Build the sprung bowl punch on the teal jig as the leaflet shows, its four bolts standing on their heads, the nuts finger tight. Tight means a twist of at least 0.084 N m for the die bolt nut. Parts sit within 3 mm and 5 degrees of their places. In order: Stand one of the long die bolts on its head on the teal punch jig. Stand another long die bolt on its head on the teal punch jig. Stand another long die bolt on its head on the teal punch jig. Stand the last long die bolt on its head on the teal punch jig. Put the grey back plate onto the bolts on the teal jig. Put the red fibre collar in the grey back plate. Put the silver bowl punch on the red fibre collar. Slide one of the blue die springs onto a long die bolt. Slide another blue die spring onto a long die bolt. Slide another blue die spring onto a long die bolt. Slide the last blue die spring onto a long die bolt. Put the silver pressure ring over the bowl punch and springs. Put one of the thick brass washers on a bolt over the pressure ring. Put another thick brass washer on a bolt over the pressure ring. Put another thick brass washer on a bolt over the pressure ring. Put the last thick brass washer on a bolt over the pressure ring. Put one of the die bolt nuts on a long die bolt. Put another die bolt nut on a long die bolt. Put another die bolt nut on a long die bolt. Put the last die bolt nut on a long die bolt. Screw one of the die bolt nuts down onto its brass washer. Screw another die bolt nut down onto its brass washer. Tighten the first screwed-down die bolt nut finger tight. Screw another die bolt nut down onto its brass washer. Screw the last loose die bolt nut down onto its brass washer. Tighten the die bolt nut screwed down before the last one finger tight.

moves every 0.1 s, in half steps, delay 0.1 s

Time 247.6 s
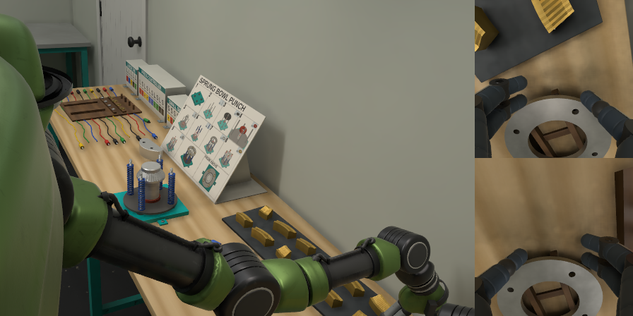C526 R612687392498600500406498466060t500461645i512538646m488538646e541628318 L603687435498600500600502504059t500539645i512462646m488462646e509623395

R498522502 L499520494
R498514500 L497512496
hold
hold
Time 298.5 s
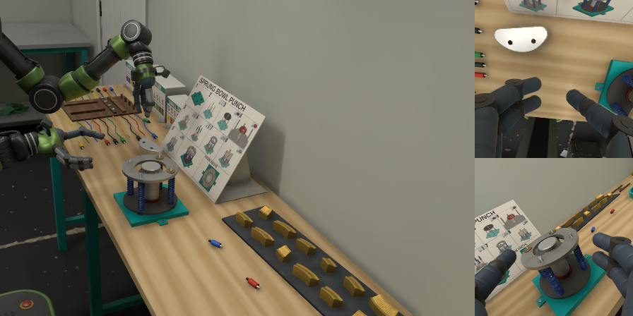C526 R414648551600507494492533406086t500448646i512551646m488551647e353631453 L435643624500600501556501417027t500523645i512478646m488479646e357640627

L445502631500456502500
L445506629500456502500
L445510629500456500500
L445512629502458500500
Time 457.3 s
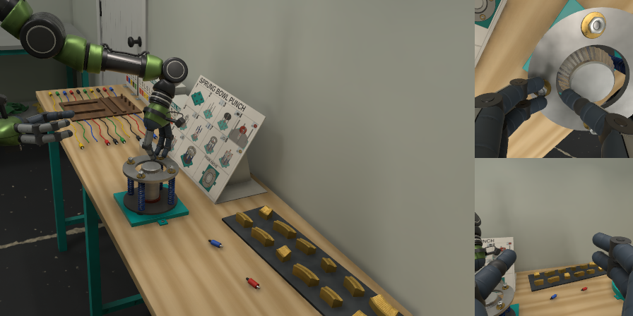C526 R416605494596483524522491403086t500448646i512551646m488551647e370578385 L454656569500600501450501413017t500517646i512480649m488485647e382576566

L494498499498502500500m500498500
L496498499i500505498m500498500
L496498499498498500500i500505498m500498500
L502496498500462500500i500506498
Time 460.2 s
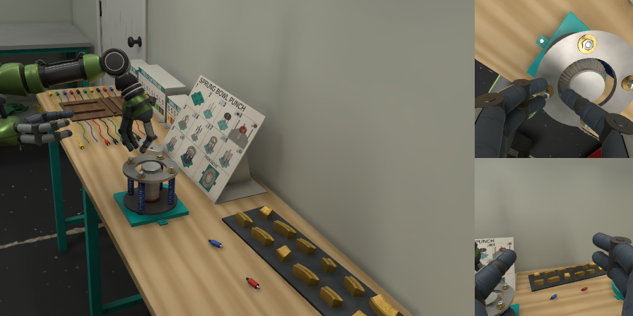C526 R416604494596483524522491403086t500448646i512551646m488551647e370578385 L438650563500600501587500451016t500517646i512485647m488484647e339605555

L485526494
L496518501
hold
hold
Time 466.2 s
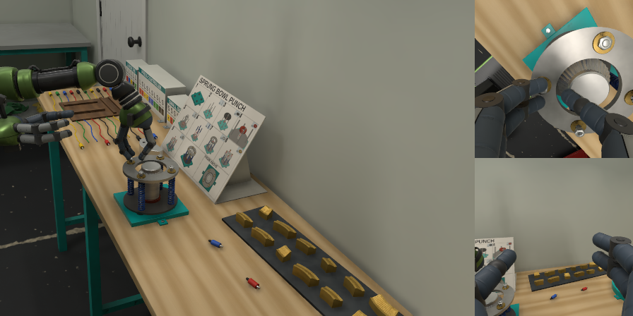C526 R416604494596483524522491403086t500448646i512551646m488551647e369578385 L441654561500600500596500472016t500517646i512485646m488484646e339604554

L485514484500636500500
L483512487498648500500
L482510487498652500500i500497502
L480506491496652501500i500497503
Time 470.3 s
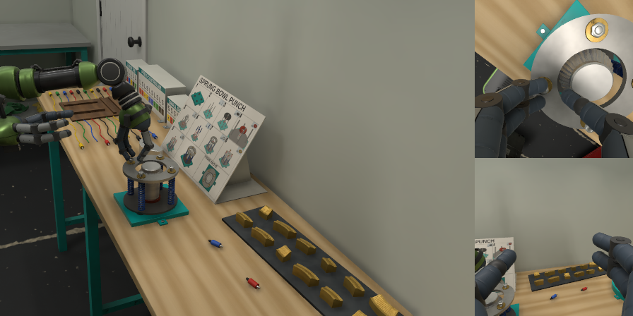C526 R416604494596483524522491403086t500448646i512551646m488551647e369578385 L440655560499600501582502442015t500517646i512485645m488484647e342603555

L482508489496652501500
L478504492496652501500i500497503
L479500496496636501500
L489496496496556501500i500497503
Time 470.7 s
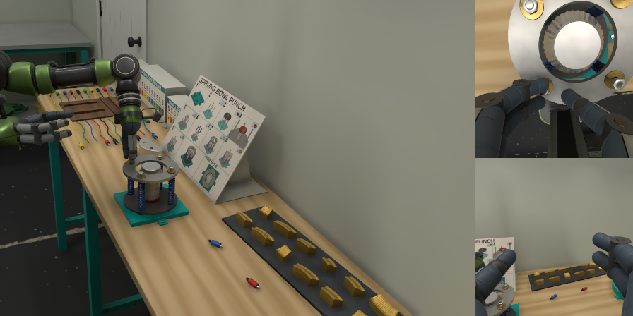C526 R416604494596483524522491403086t500448646i512551646m488551647e369578385 L437655559501600502509502400015t500517646i512485645m488484647e352599558

L502492498496462501500i500497503
L510494500496390501500
L513496504498362500500
L514496508498354500500i500501499
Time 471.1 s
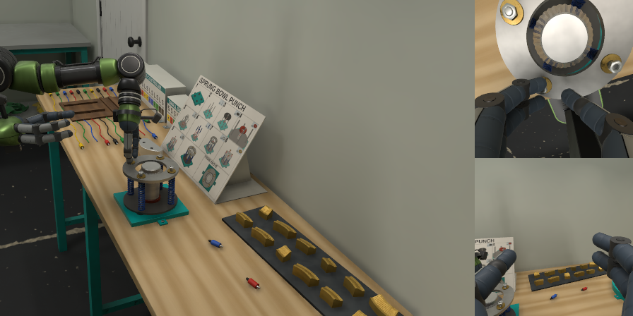C526 R416605494596483524522491403086t500448646i512551646m488551647e370578385 L438654558500600501528501404017t500517646i512482649m488484647e347602557

L512498510500352498500i500502498
L511502514500352498500
L509508515499368496500
L503510506499446496500
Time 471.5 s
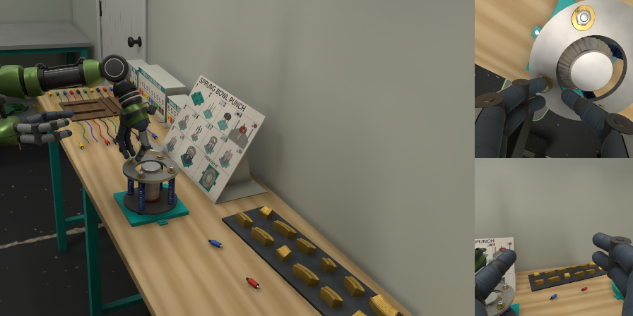C526 R416604494596483524522491403086t500448646i512551646m488551647e369578385 L440654560498600500591502459016t500517646i512484647m488484647e340604554

L495512495500538498500
L488514488500608500500
L485512486500640500500
L483510487498650498500
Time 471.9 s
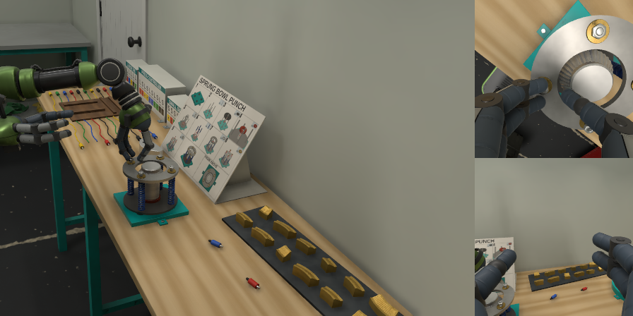C526 R416604494596483524522491403086t500448646i512551646m488551647e369578385 L440655560499600501583502444015t500517646i512486645m488484647e342603555

L482508487498652498500
L478504492496652501500i500497503
L479500494496642503500
L487494496496564503500i500496504
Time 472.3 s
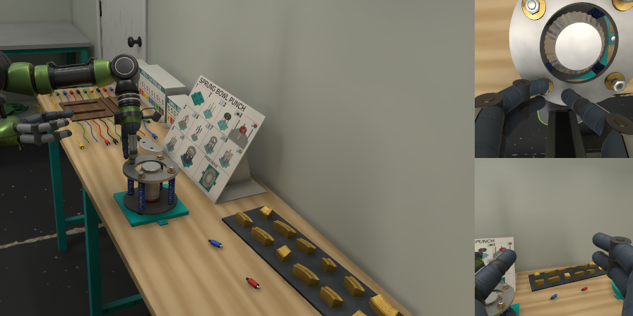C526 R416604494596483524522491403086t500448646i512551646m488551647e369578385 L437655559501600502511502401015t500517646i512486645m488484647e352600558

L499492496496470501500
L510494500496396501500
L513496504496364501500i500498501
L514496508498354498500
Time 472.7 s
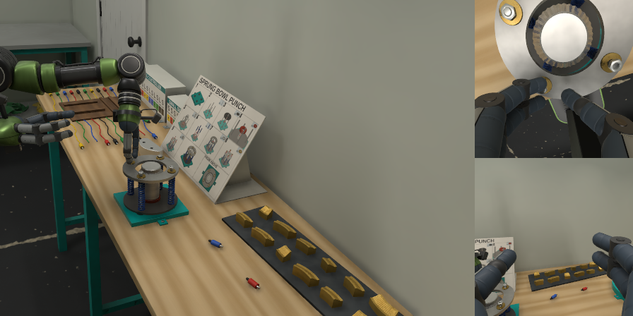C526 R416605494596483524522491403086t500448646i512551646m488551647e370578385 L438654558500600502525502403017t500517646i512483648m488484647e348601557

L512498510500352498500i500501499
L510502512500352498500i500502498
L509506515499362496500
L503510506499438496500
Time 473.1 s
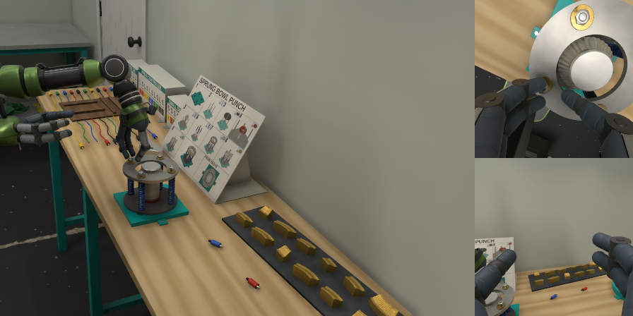C526 R416604494596483524522491403086t500448646i512551646m488551647e369578385 L440654560498600501590502457016t500517646i512484647m488484647e340604554

L497512494500530498500
L490512488500604500500
L485512484500638500500
L483510487498648500500
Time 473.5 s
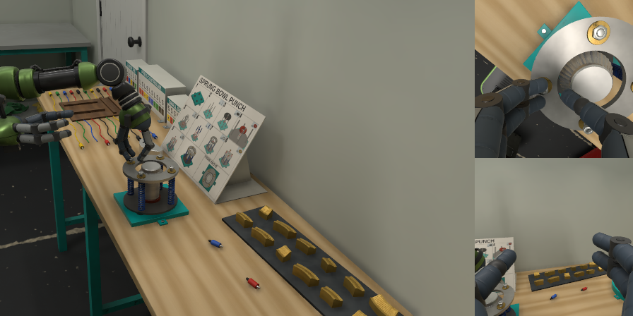C526 R416604494596483524522491403086t500448646i512551646m488551647e369578385 L440655560499600502584502446015t500517646i512485645m488484647e342603555

L482510487496652501500i500498503
L478504492496652501500i500497503
L477500494494646501500
L485496494494574501500i500496504
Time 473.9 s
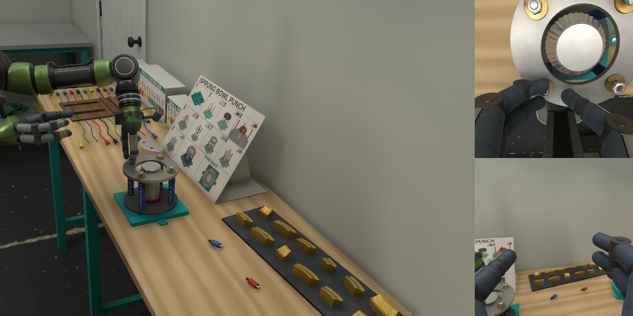C526 R416604494596483524522491403086t500448646i512551646m488551647e369578385 L438655559501600503513503401015t500517646i512486645m488484647e351600558

L499492496496480503500i500496503
L508494499496402503500
L513496502498366500500
L513496506498354498500i500499500
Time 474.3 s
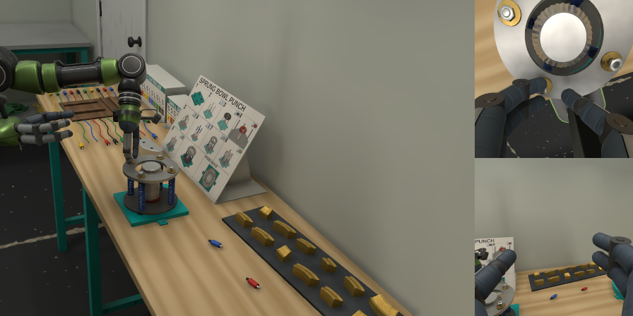C526 R416605494596483524522491403086t500448646i512551646m488551647e370578385 L438654558499600502523502403017t500517646i512483648m488484647e348601557

L514496510500352498500i500501499
L511500514500352498500
L509506517499358496500i500502499
L503510508499428496500i500501499
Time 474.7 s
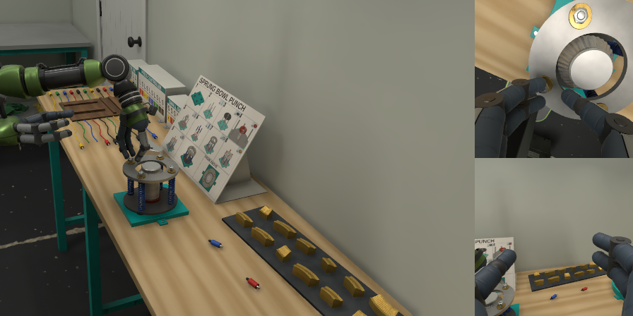C526 R416604494596483524522491403086t500448646i512551646m488551647e369578385 L440654560498600501589502455016t500517646i512483647m488484647e340604554

L497514494499520496500
L490514488500598500500
L487512484500636500500
L483510485498648500500
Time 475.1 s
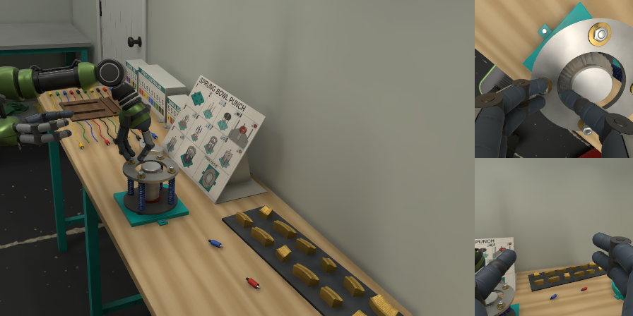C526 R416604494596483524522491403086t500448646i512551646m488551647e369578385 L440655560499600502585502448015t500517646i512486645m488484647e342604555

L482508487496652501500
L478506490496652501500i500497503
L477500494496652501500
L479498496494618501500i500496504
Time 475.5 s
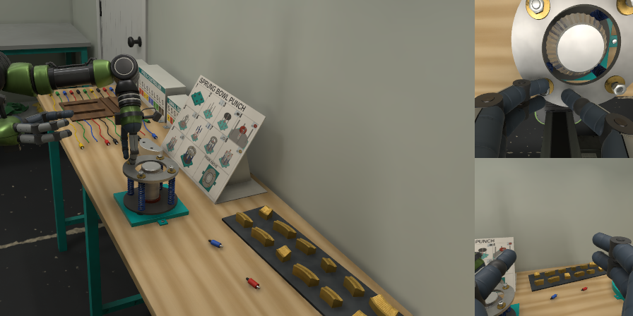C526 R416604494596483524522491403086t500448646i512551646m488551647e369578385 L438655559501600503515503401015t500517646i512486645m488484647e351600558

L485500496494570503500i500496503
hold
hold
hold
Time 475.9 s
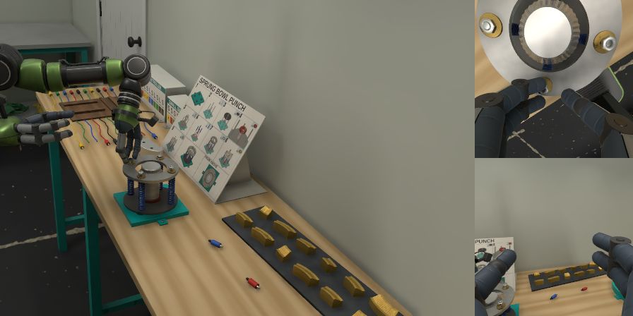C526 R416604494596483524522491403086t500448646i512551646m488551647e369578385 L436654558501600501475501403017t500517646i512483647m488484647e355598559

hold
L502500498498454500500i500500501
L508496499498406500500
L512494500498368500500i500501500
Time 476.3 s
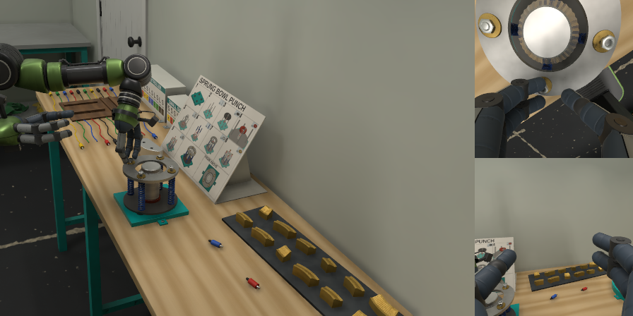C526 R416604494596483524522491403086t500448646i512551646m488551647e369578385 L437654558501600502487502401017t500517646i512483648m488484647e352599558

L515494504498356500500
L514496508498352498500
L514498510498352498500i500500499
L510502512499352496500
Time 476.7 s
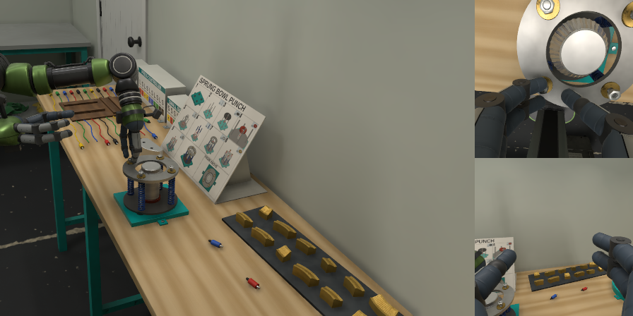C526 R416604494596483524522491403086t500448646i512551646m488551647e370578385 L439654559499600501566502424016t500517646i512484647m488484647e343603556

L508506513499368496500
L503510504499448496500
L497512494500538498500
L489512486500608500500
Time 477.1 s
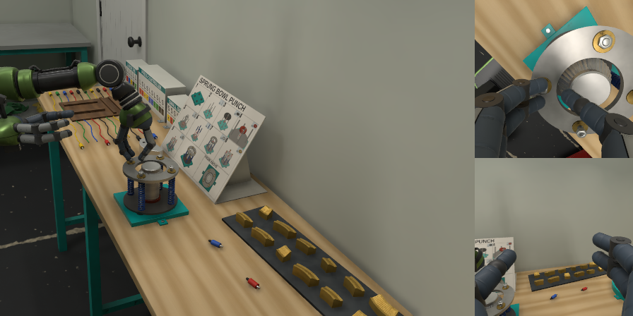C526 R416604494596483524522491403086t500448646i512551646m488551647e369578385 L441655561499600500597501474016t500517646i512484646m488483647e339604554

L485512484500638500500
L483510487498650500500
L482508487496652501500i500498503
L478504492496652501500i500497503
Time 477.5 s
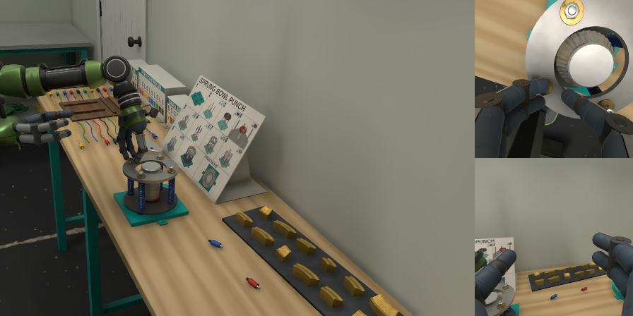C526 R416604494596483524522491403086t500448646i512551646m488551647e369578385 L439655559500600503552503415015t500517646i512486645m488484647e347602557

L477498494494642501500
L487496496494566501500i500496503
L499492496494472501500i500496503
L510492498496396501500
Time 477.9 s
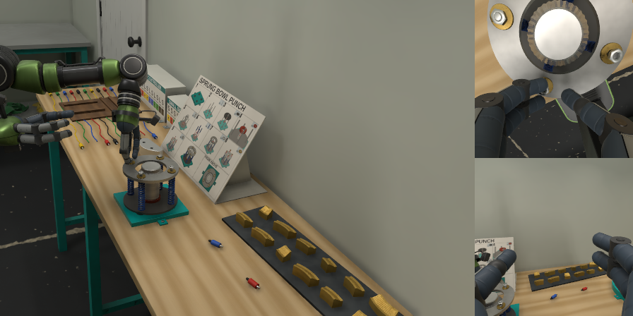C526 R416605494596483524522491403086t500448646i512551646m488551647e369578385 L437655558501600502492502400017t500517646i512483647m488484647e352599558

L513492502498362500500i500501500
L513494506498354500500i500502499
L512498510500352498500i500502498
L511502514500352498500
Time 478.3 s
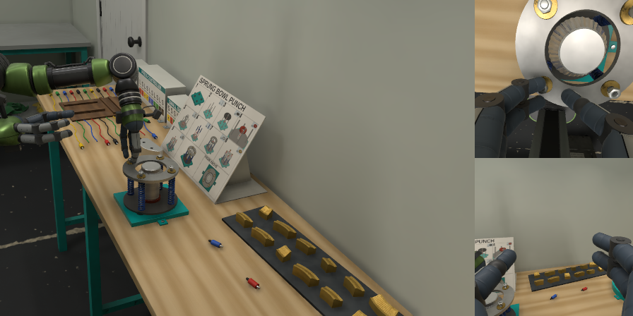C526 R416604494596483524522491403086t500448646i512551646m488551647e370578385 L439654559499600501564502423017t500517646i512483648m488484647e343603556

L509506517499362496500
L505510507499438496500
L497512494500530498500
L489512486500604500500
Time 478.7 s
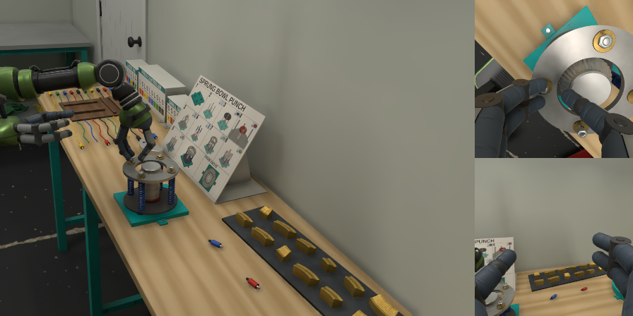C526 R416604494596483524522491403086t500448646i512551646m488551647e369578385 L441655561499600500597501475016t500517646i512484646m488483647e339604554

L485512484500638500500i500500501
L483510487498648498500i500499502
L482508489496652501500
L478504492496652501500i500497503
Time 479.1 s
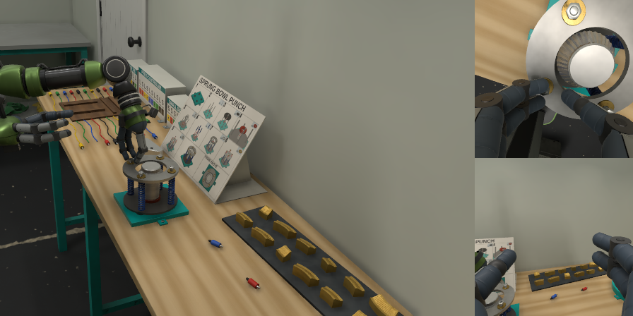C526 R416604494596483524522491403086t500448646i512551646m488551647e369578385 L439655559500600502554502416015t500517646i512486645m488484647e346602557

L477500494496646503500
L487496494496574501500i500496504
L499492496496480501500
L508494499496402501500
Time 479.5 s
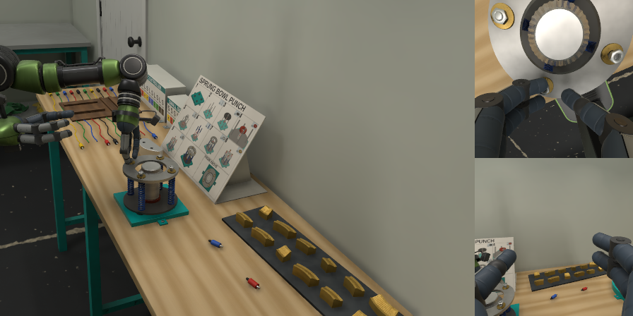C526 R416605494596483524522491403086t500448646i512551646m488551647e369578385 L437655558501600502491502400016t500517646i512484647m488484647e352599558

L513496502496366501500
L513496506498354498500
L514496510498352498500i500501499
L511500514500352498500i500502498
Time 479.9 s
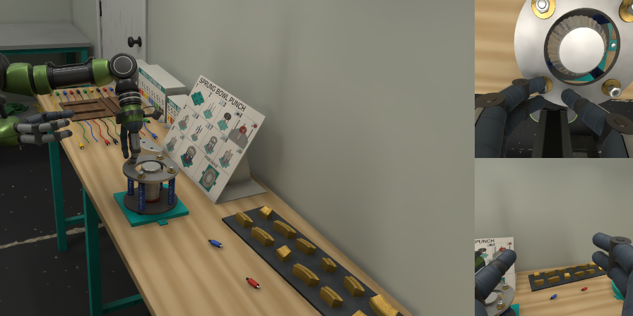C526 R416604494596483524522491403086t500448646i512551646m488551647e370578385 L439654559499600501562502422017t500517646i512482649m488484647e343603556

L509506517500358498500
L505510507499428496500
L499512496499520496500
L490514488500598498500i500499500
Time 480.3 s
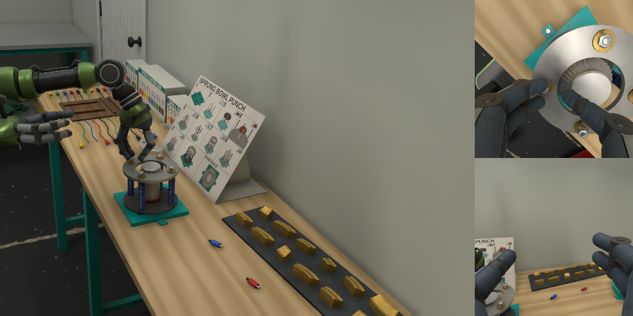C526 R416604494596483524522491403086t500448646i512551646m488551647e369578385 L441655561499600500597501476016t500517646i512485646m488483647e339604554

L485512484500636500500
L483510487498648500500
L482508487496652501500i500497503
L480504491496652501500i500496503
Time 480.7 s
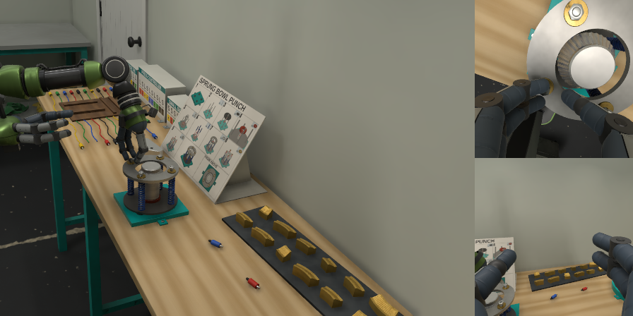C526 R416604494596483524522491403086t500448646i512551646m488551647e369578385 L439655559500600502556502417015t500517646i512486644m488484647e346602557

L477500494496650501500
L485496494496584501500i500495504
L497492494496488503500
L508492499496406503500i500496503
